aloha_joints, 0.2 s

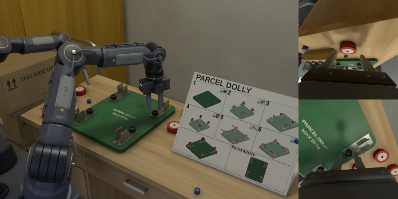R joints -39 65 -81 68 46 83 93, 578 -204 822, 0 0 -100, 87 -49 0, 36. L joints 26 56 34 53 -7 92 -108, 567 210 799, -23 -66 -72, 94 -33 0, 76. Torso joints 336. Base. Camera -411 -912 1550, 70 52 -50, 59 -81 -2
[0.461, 0.980, 0.601, 0.925, -0.117, 1.597, -1.886, 0.69, -0.683, 1.140, -1.420, 1.185, 0.807, 1.441, 1.627, 0.33, 0.336, 0.000, 0.000, 0.000]

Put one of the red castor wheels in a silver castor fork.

[0.473, 0.997, 0.595, 0.944, -0.124, 1.568, -1.902, 0.69, -0.683, 1.140, -1.420, 1.185, 0.807, 1.441, 1.627, 0.33, 0.336, 0.000, 0.000, 0.000]
